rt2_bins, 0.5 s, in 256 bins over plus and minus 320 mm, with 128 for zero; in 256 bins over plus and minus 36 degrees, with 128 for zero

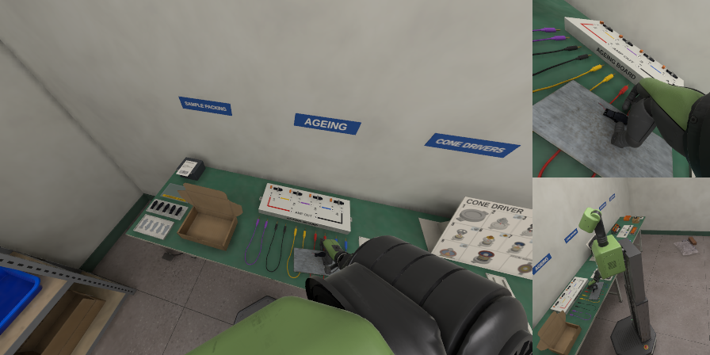R 229 -369 12, 6 13 -99, 90 -43 0, 16, tips 17 25 107, 17 68 108, 6 44 74, -10 40 65. Base. Camera 119 -34 857, 57 -28 -77, -44 -90 0

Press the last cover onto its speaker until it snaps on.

0 141 141 143 130 127 128 211 128 128 128 128 128 128 128 128 128 128 128 128 128 128 128
